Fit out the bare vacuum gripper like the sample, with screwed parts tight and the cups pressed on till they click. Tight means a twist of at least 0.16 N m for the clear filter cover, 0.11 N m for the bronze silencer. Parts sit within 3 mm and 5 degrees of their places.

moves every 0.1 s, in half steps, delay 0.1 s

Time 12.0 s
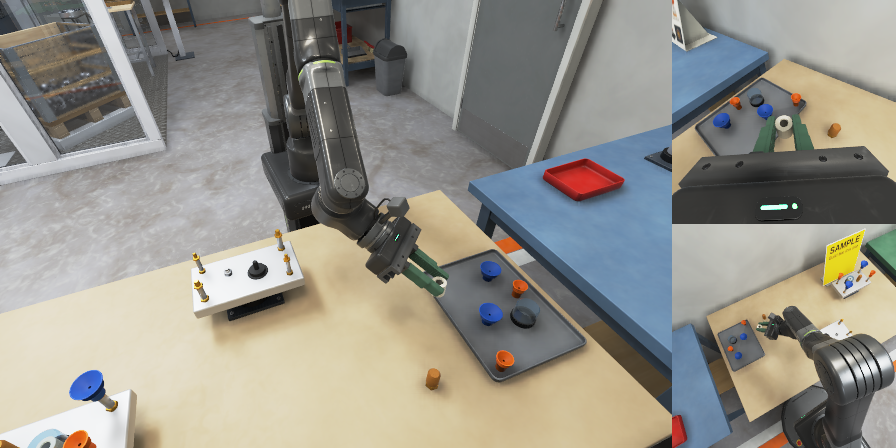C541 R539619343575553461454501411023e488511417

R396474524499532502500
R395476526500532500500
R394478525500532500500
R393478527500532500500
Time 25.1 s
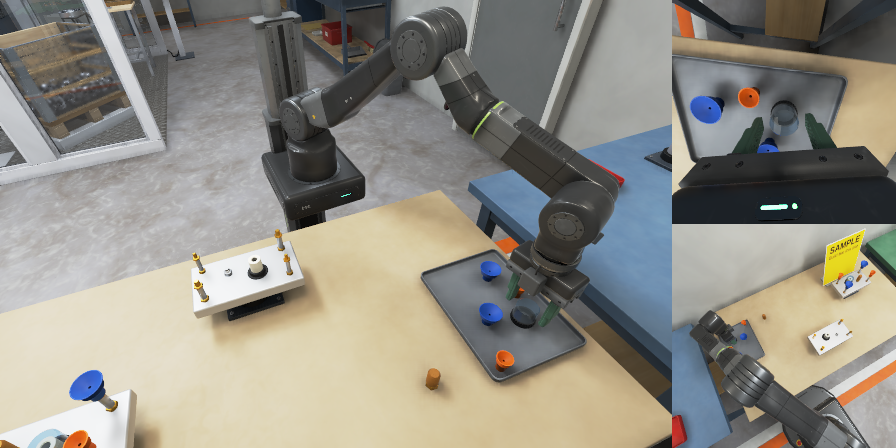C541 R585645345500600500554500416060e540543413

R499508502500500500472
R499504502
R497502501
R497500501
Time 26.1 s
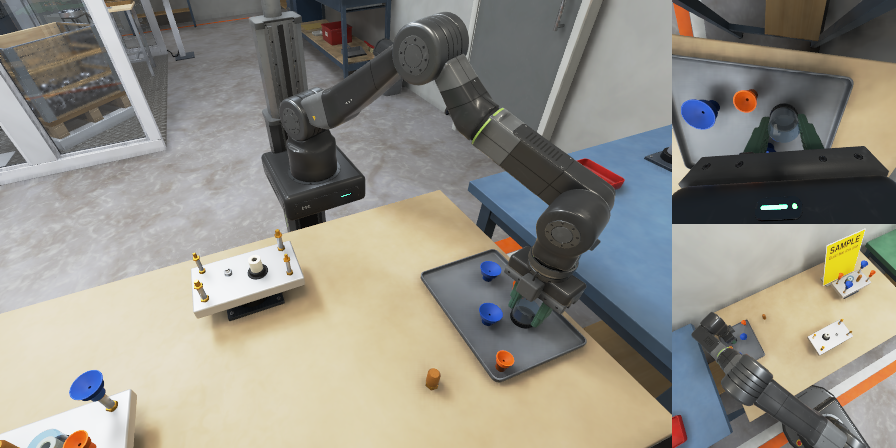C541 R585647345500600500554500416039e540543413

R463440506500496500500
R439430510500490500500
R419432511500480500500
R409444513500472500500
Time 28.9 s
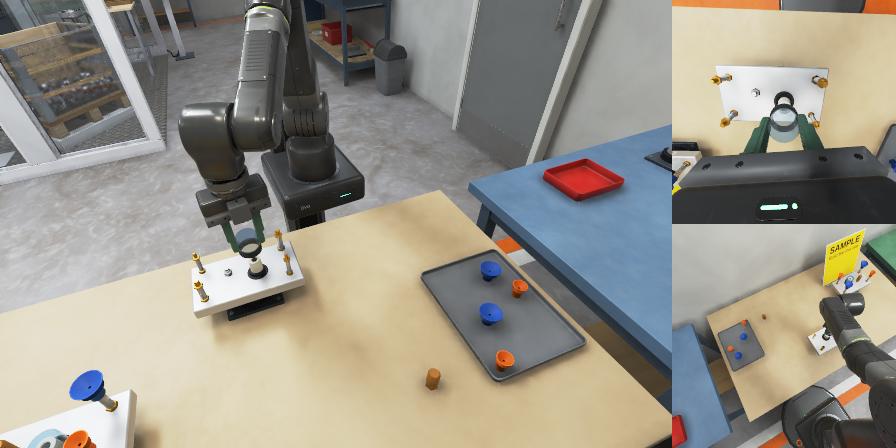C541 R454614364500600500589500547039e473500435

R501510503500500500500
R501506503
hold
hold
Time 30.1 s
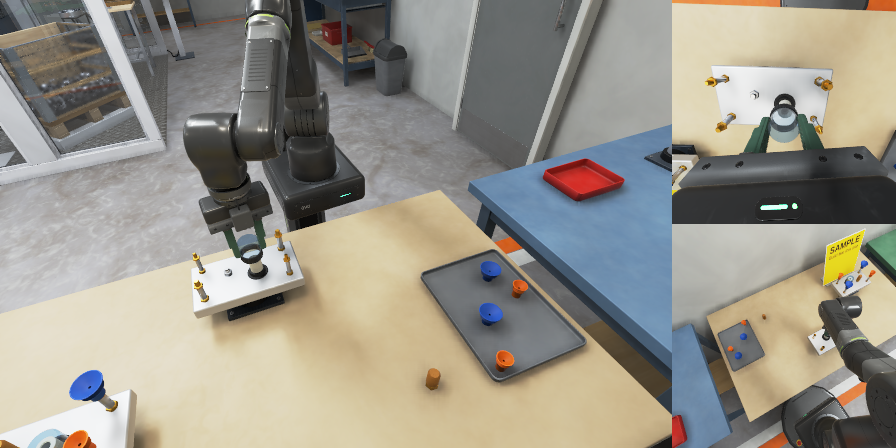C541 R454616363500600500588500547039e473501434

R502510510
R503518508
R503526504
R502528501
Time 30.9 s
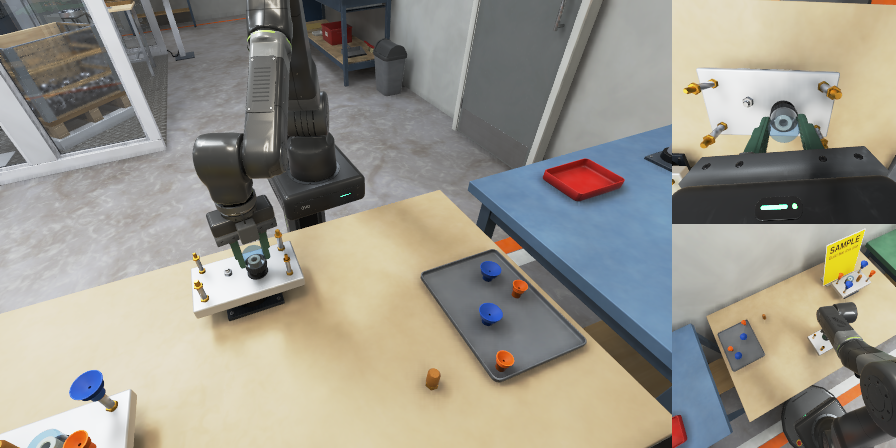C541 R454626364500600500588500547039e473503429

R499510502
R501506503
hold
hold
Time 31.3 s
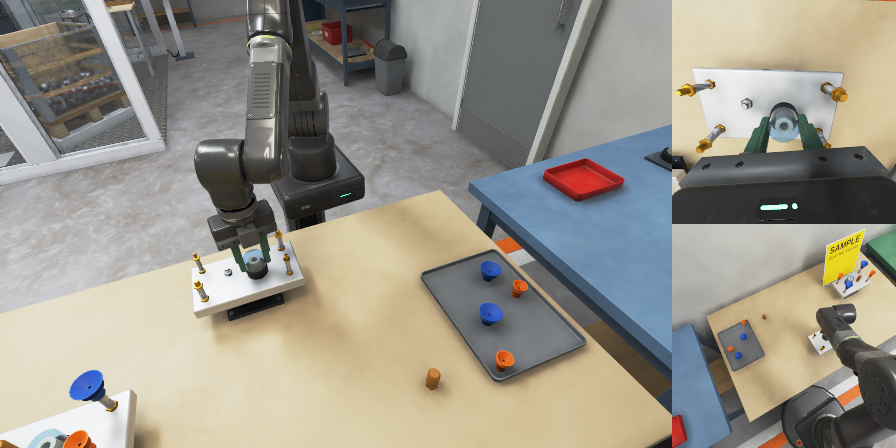C541 R454627364500600500588500547039e473504428

R503502504500524500500
R503502504500550500500
R503502504500574500500
R503502504500592500500
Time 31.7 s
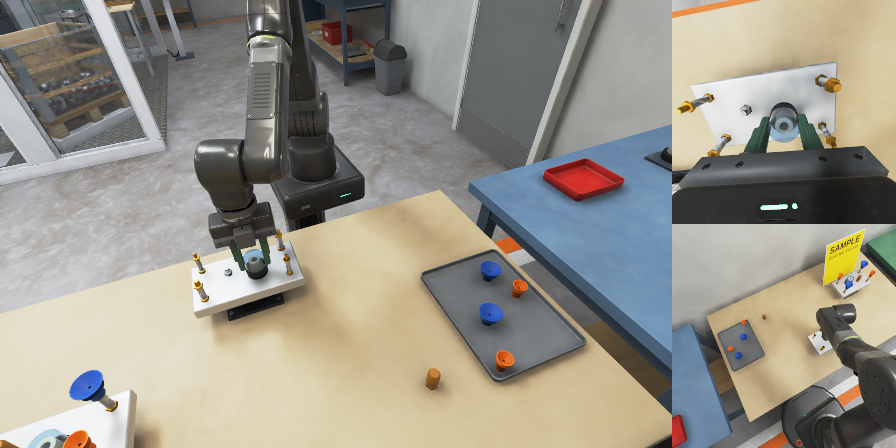C541 R454627364500600500599500515039e473504428

R503502504500600500500
R503502504500602500500
R503502504500602500500
R503502504500602500500
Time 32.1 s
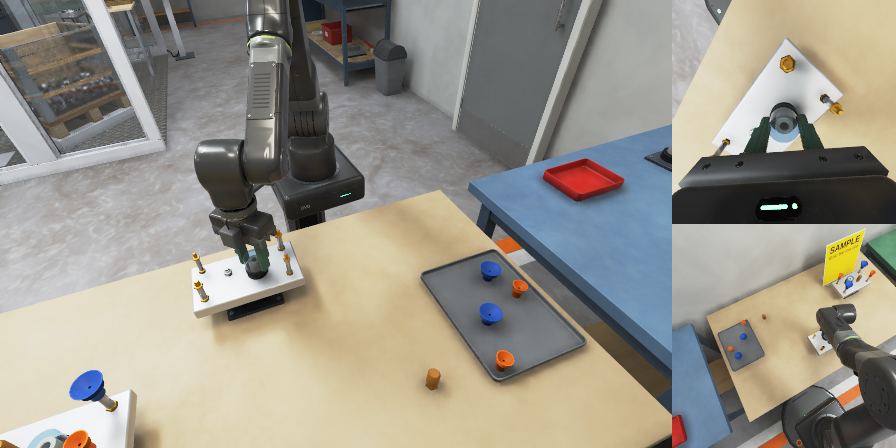C541 R454627364500600500582500443039e473504428

R503502504500602500500
R503502504500602500500
R503502504500602500500
R503502504500602500500
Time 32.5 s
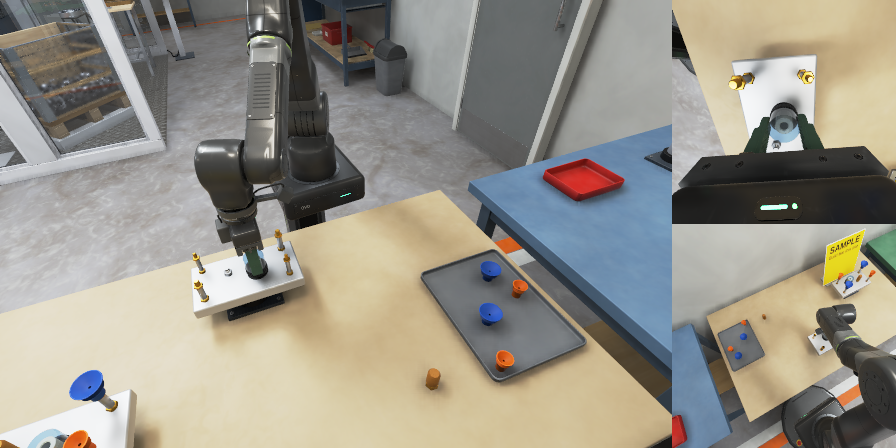C541 R454627364500600500519500402039e473504428

R503502504500602500500
R503502504500602500500
R503502504500602500500
R503502504500602500500
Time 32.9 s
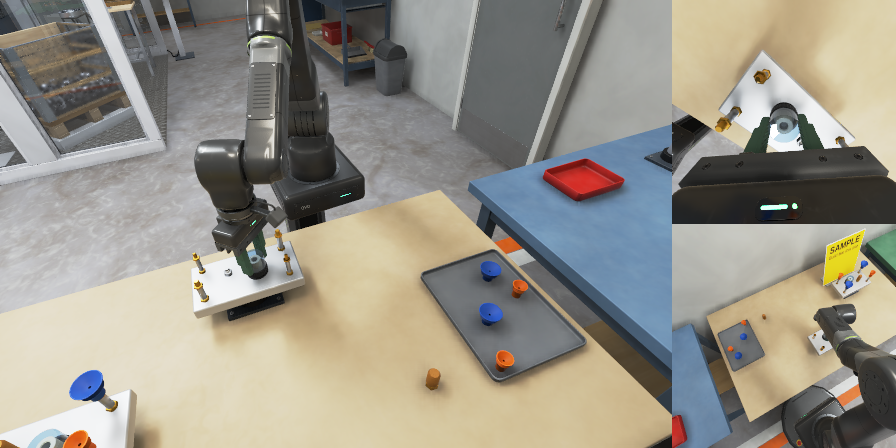C541 R454627364500600500446500416039e473504428

R503502504500602500500
R503502504500598500513
R503502504500578500500
R503502504500554500500
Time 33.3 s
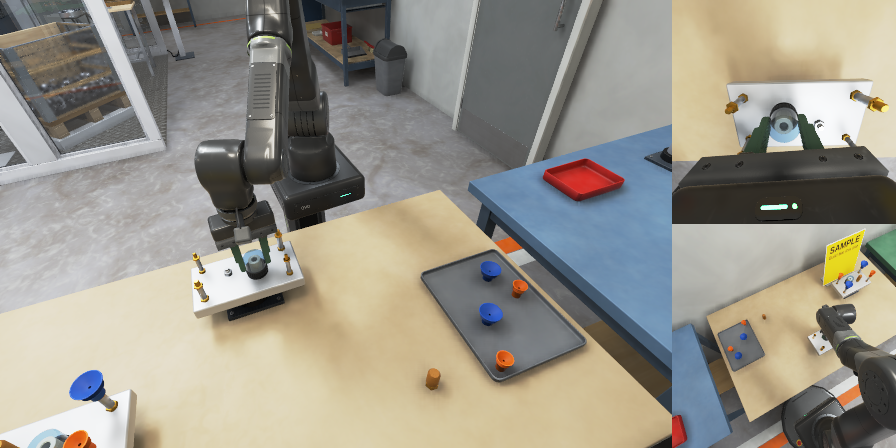C541 R454627364500600500405500470039e473504428

R503502504500528500500
hold
hold
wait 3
R502498501500476500500
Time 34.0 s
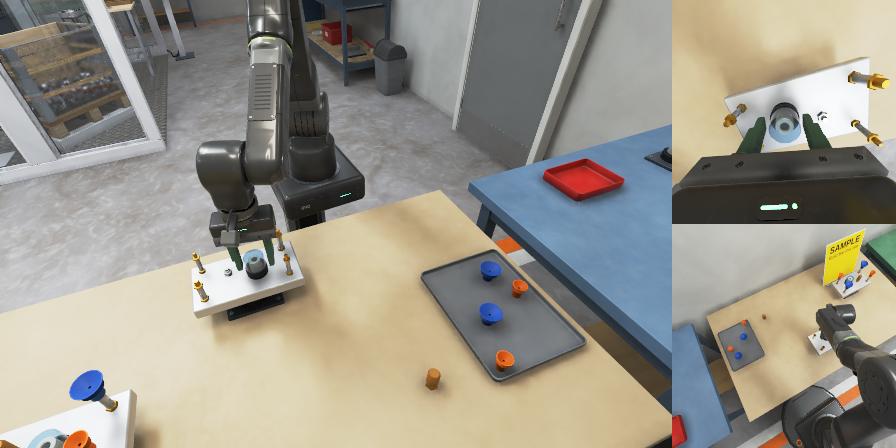C541 R454628365500600500402500482052e473504428

R502498501500446500500
R499498502500420500500
R499498502500402500500
R501498503500394500500
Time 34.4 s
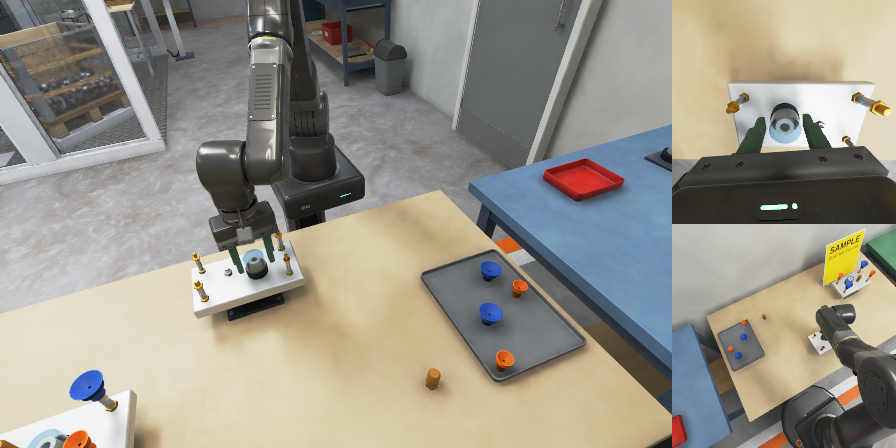C541 R454628364500600500420500440052e473504428

R501498503500392500500
R501500503500392500500
R501500503500392500500
R501498503500390500500
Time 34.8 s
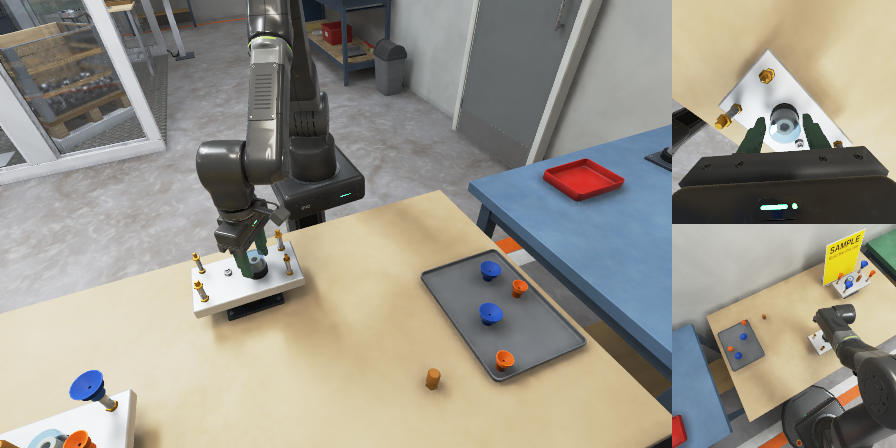C541 R454628365500600500490500401052e473504428

R501498503500390500500
R501498503500392500500
R499500502500392500500
R499500502500392500500
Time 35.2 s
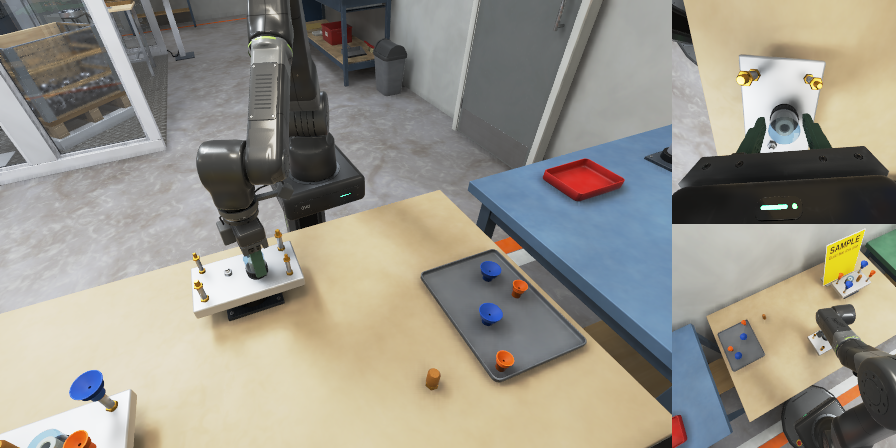C541 R454628365500600500567500425052e473504428

R502498501500392500500
R502498501500392500500
R501498503500392500500
R501498503500392500500
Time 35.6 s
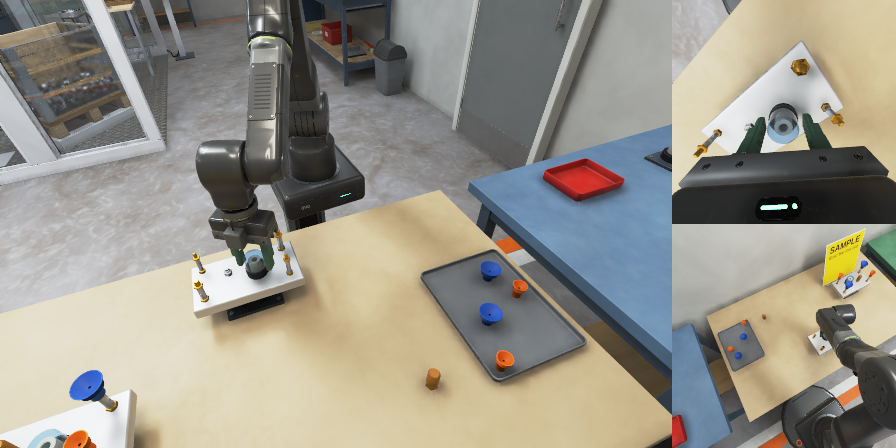C541 R454628364500600500600500498052e473504428

R501498503500392500500
R501500503500392500500
R499500502500392500500
R499498502499392502500
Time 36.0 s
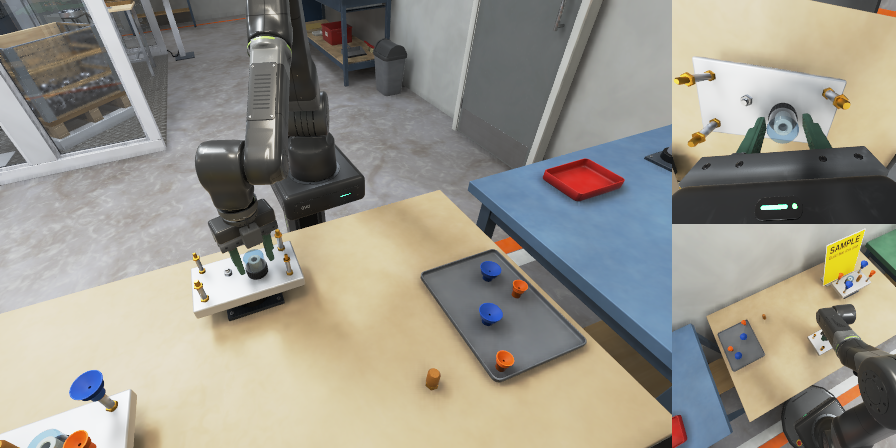C541 R455628365500600500569500572052e473504427

R501498503499392502500
R501498503500390500500
R501498503500396500480
R502498501500418500500
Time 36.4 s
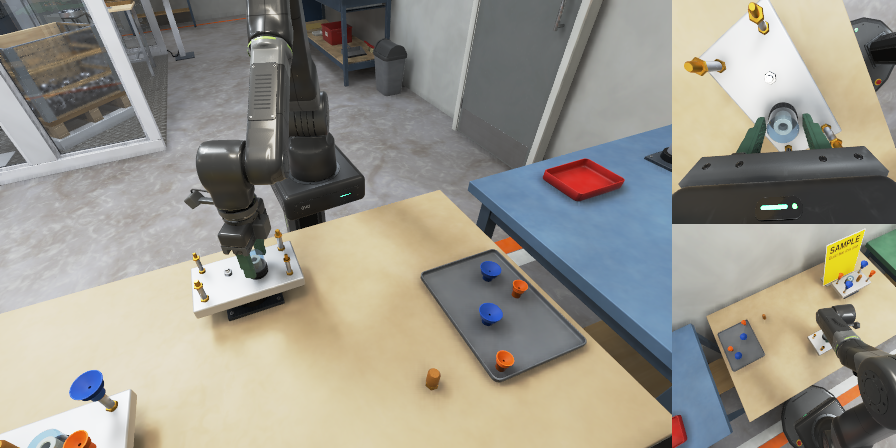C541 R454628365500600500494500600052e473504428

R502498501500444500500
R499500502500472500500
hold
hold
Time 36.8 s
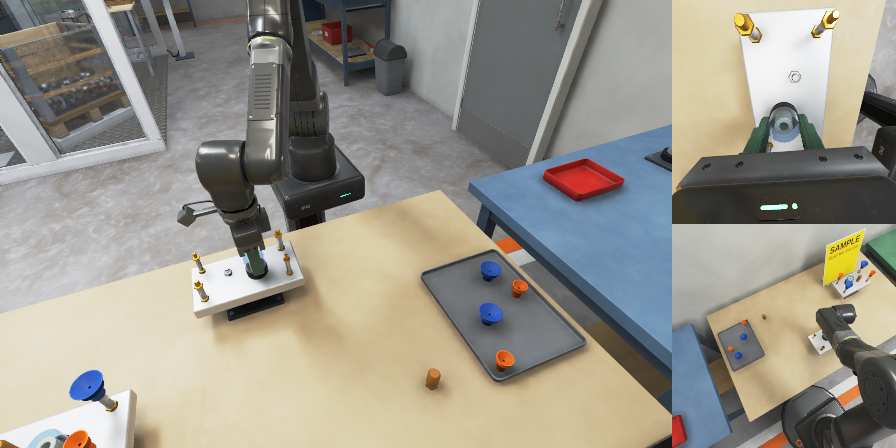C541 R454628364500600500459500591040e473504428

hold
hold
R501500503500526500490
R501500503500554500500
R501500503500580500500
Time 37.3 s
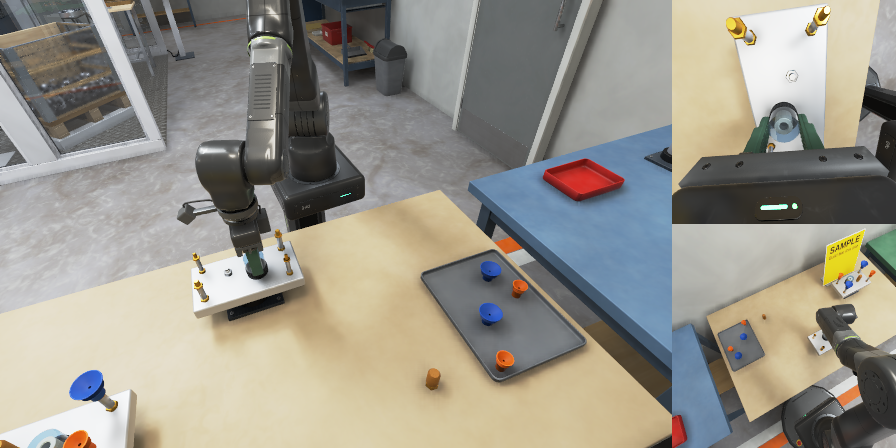C541 R455628364500600500478500598040e473504428

R499500502500598500500
R499500502500606500500
R500500504500608500500
R500500504500608500500
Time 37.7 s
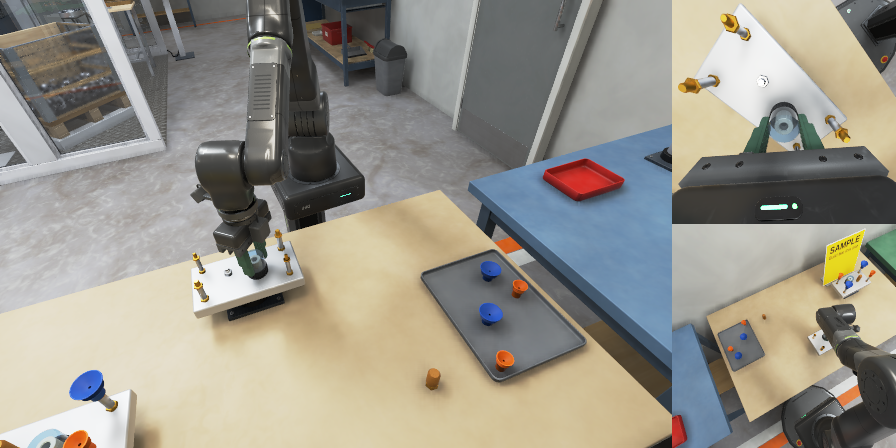C541 R454628364500600500553500585039e473504427

R500500504500608500500
R500500504500610500500
R502500505500610500500
R502500505500608500500
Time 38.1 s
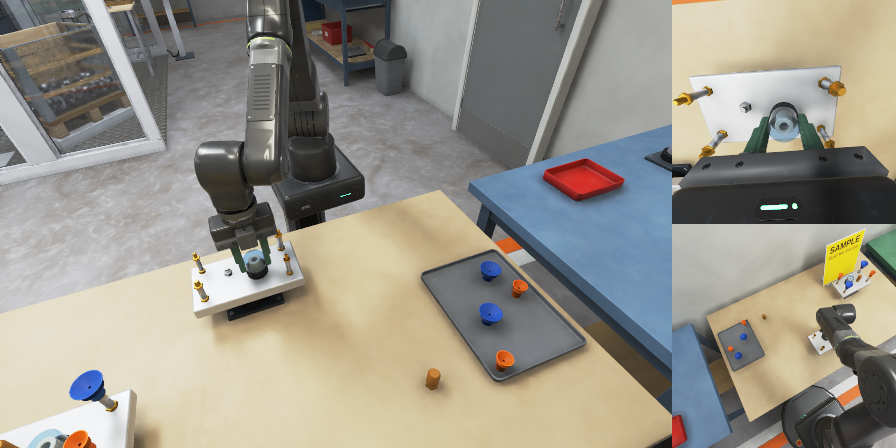C541 R454628364500600500598500518039e473504427

R502500505500608500500
R502500505500608500500
R504500506500610500500
R504500506500610500500
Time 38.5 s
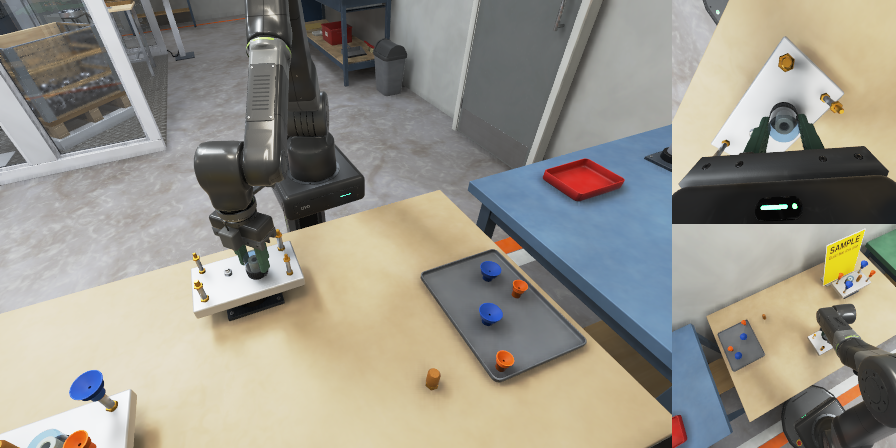C541 R454628364500600500580500440039e473504427

R504500506500608500500
R504500504500608500500
R504500504500608500500
R504500504500608500500
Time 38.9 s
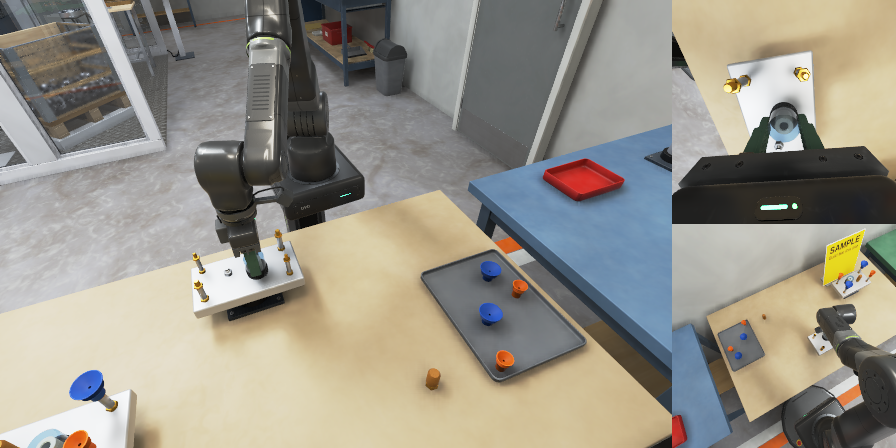C541 R454628364500600500510500400039e473504427

R504500504500608500500
R505500503500608500500
R505500503500610500500
R505500503500610500500
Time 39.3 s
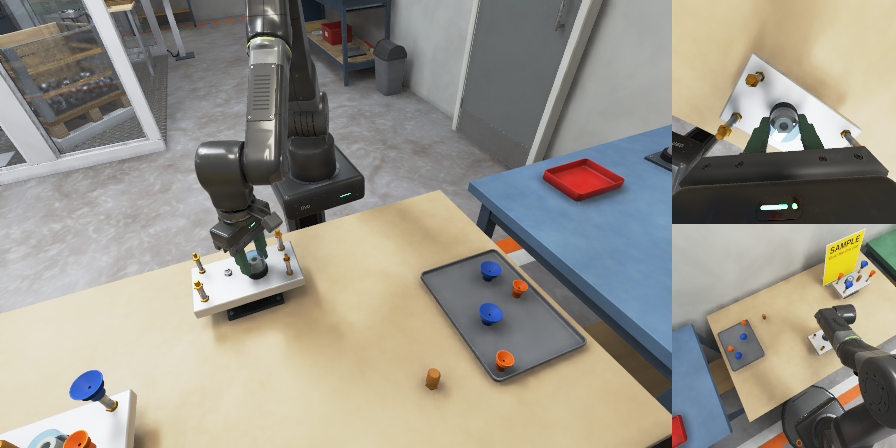C541 R454628365500600500433500426039e473504427

R504500502500604500512
R504500502500582500500
R504500500500554500500
R504498502500528500500
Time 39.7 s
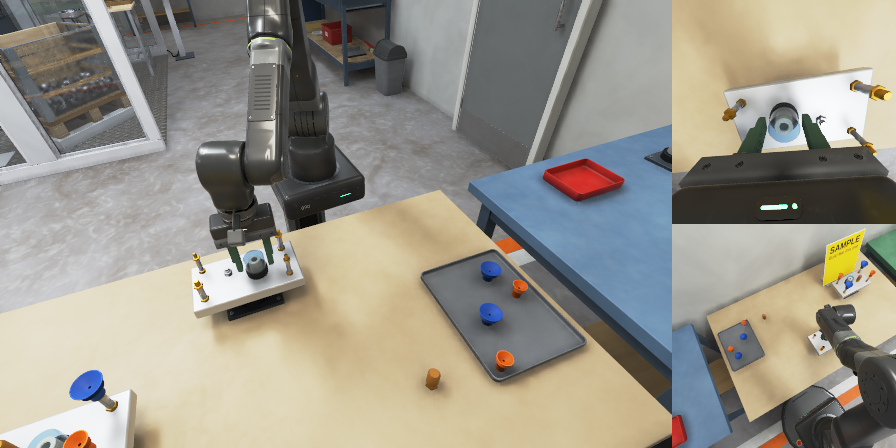C541 R454628364500600500402500478051e473504427

R501498503
hold
hold
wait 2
R501498503500474500500
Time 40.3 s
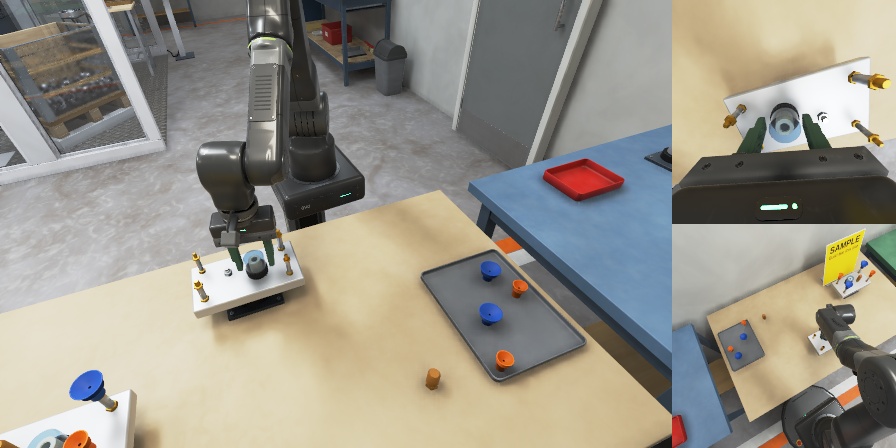C541 R454628364500600500402500482051e473504427

R501498503500446500500
R501498503500420500500
R502498501500402500500
R500498500500394500500
